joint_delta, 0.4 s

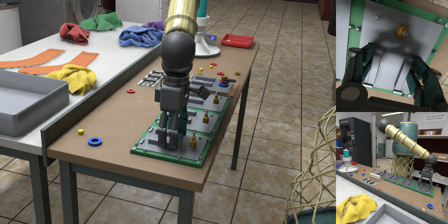R joints 90 17 60 85 -87 -60 -78, 771 26 33, 0 0 -100, 57 82 0, 70. Torso joints 776. Camera 1073 864 515, -29 -86 -42, -95 30 5

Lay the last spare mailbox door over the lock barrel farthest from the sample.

R499500499499500501499512
